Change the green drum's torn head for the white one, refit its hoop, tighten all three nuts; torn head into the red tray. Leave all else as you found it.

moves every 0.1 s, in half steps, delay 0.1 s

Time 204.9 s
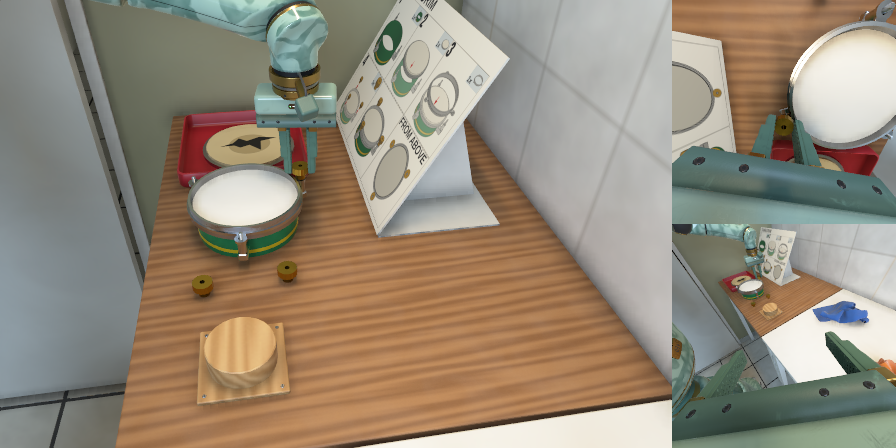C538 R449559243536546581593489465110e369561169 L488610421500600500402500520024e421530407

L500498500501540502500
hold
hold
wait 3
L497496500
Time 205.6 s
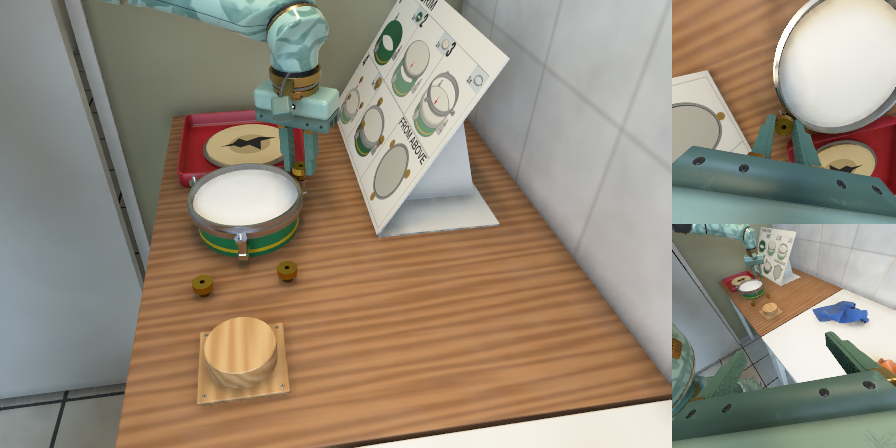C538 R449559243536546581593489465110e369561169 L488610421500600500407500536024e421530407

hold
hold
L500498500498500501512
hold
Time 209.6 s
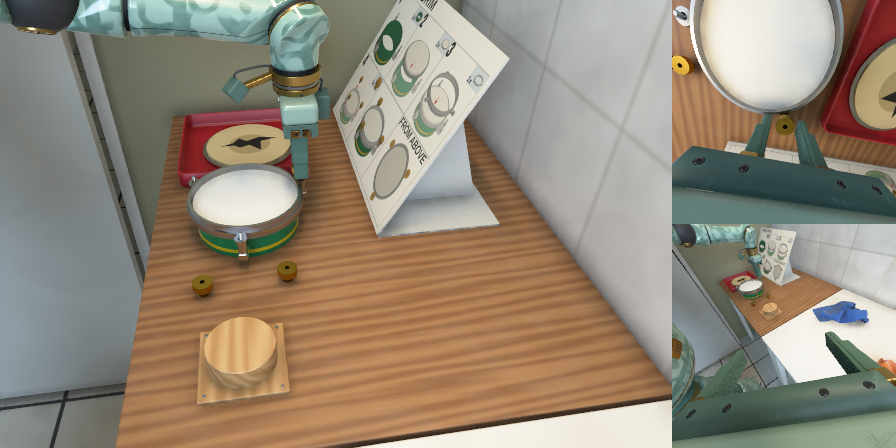C538 R449559243536546581593489465110e369561169 L488609422500600500484500599024e419540404

L499500498
L499500498500508500500
L499500498500546500500
L499500498500586500500
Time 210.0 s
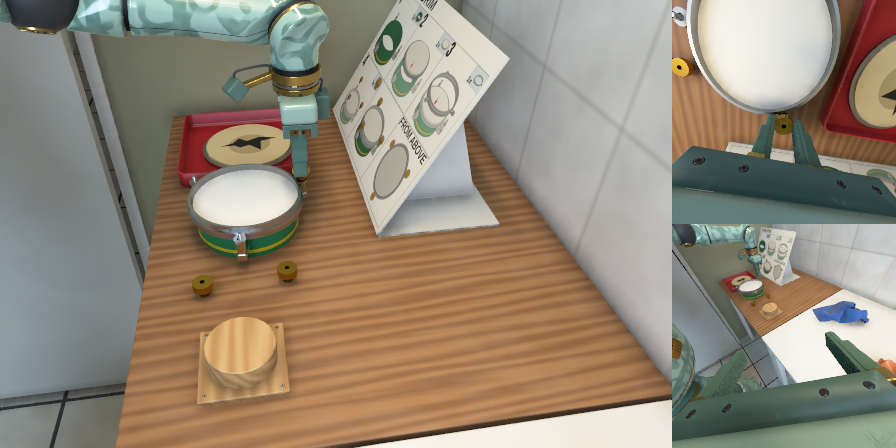C538 R449559243536546581593489465110e369561169 L488609421500600500500500600024e419540405

L500500500500602500500
L500500500501604502500
L498500501501604502500
L498500501501606502500
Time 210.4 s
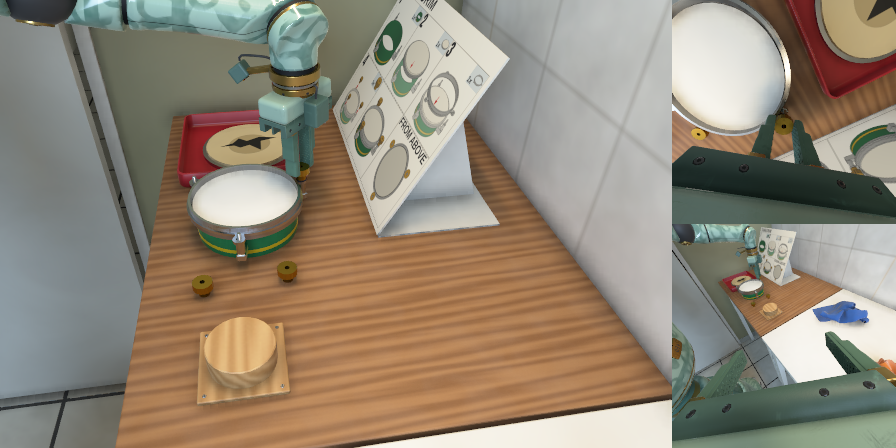C538 R449559243536546581593489465110e369561169 L488609421501600500570500571024e419538406

L498500501501606502500
L499500498501606502500
L497500500501606502500
L497500500501606502500
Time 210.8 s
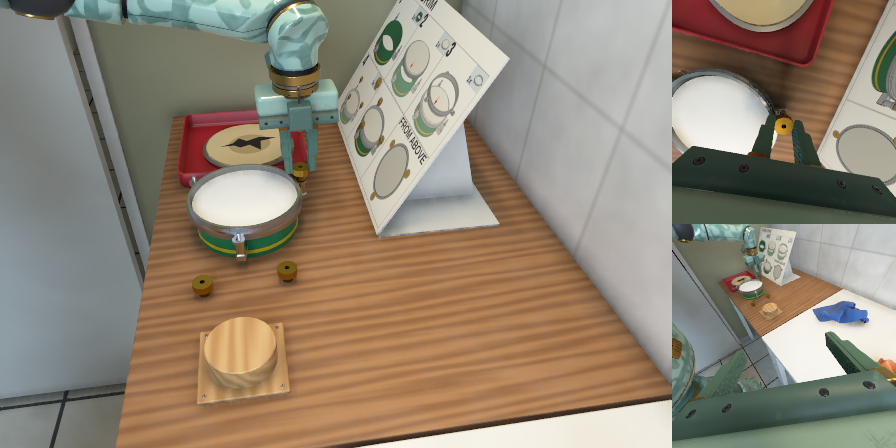C538 R449559243536546581593489465110e369561169 L488610421501600500600499498024e419536406

L498500501501606502500
L498500501503604503500
L498500501503606503500
L498500501501606502500
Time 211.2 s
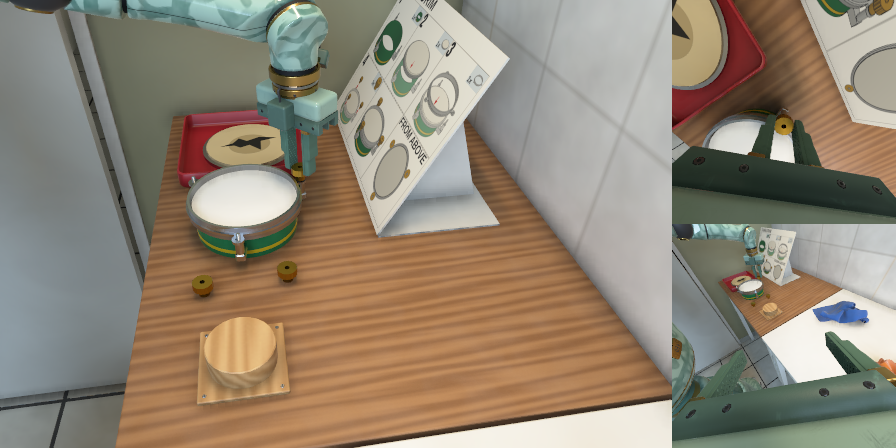C538 R449559243536546581593489465110e369561169 L488610421501600500568499427024e420534407

L498500501501606502500
L498500501501606502500
L498500501503606503500
L498500501503606503500
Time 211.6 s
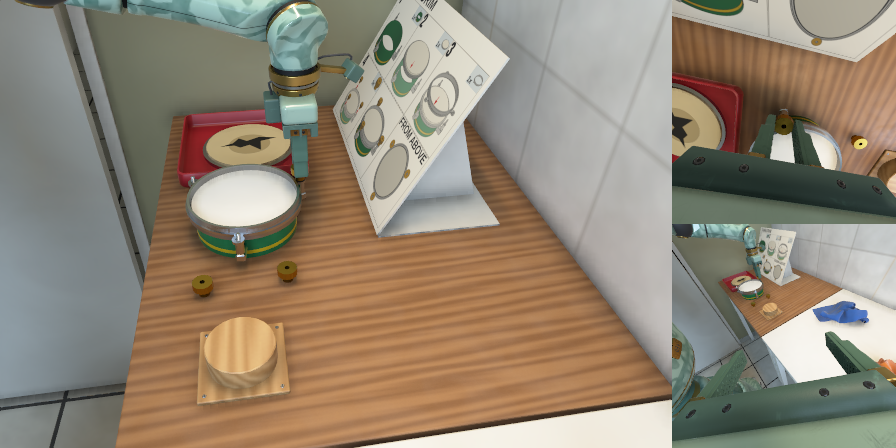C538 R449559243536546581593489465110e369561169 L488610421500600499494499400024e420533407

L500500500503606500500
L498500501502606499500
L500500503501606502500
L501500502501606502500
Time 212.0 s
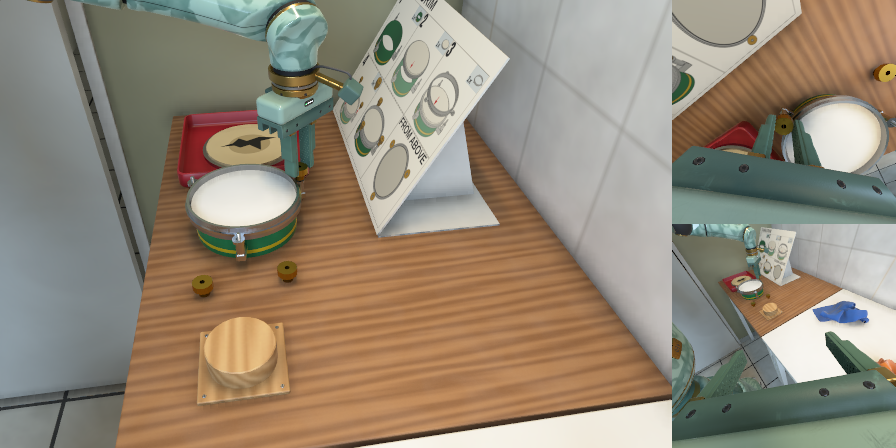C538 R449559243536546581593489465110e369561169 L488610421500600500424500435024e421532407

L500500500501604502500
L500500500501606502500
L500500500501606502500
L500500500501598502500
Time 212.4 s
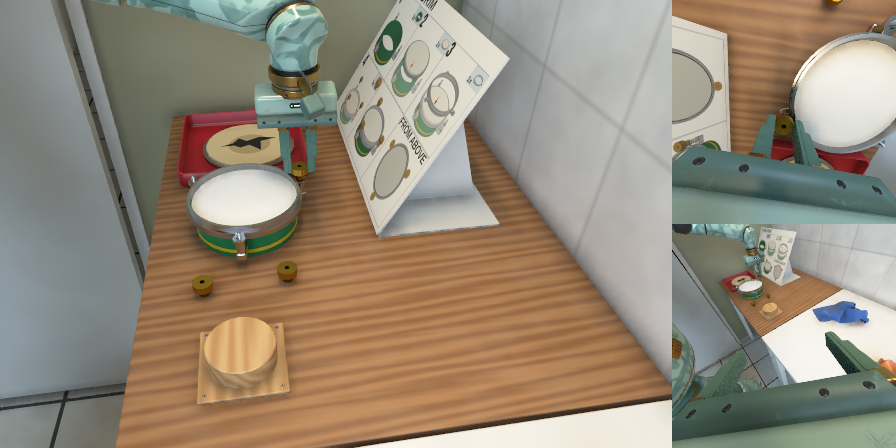C538 R449559243536546581593489465110e369561169 L488610421500600500401500510024e421530407

L500500500501560502500
hold
L500500500500504500500
hold
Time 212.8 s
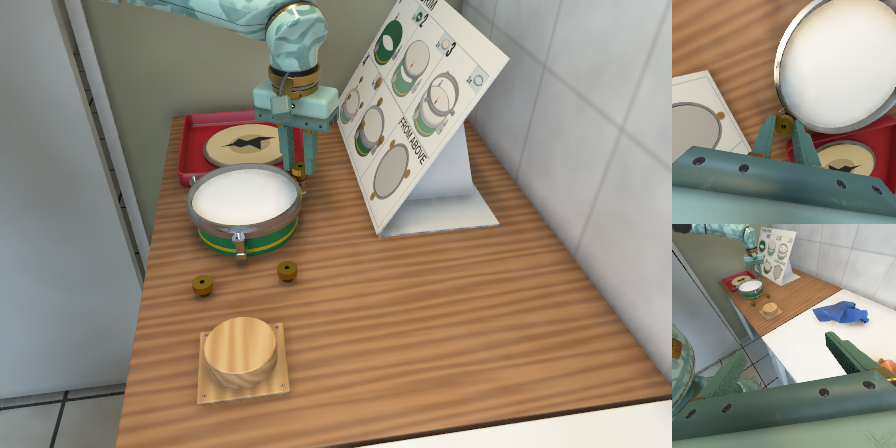C538 R449559243536546581593489465110e369561169 L488610421500600500407500537024e421530407

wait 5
L500502500
hold
hold
L500502500500500500512
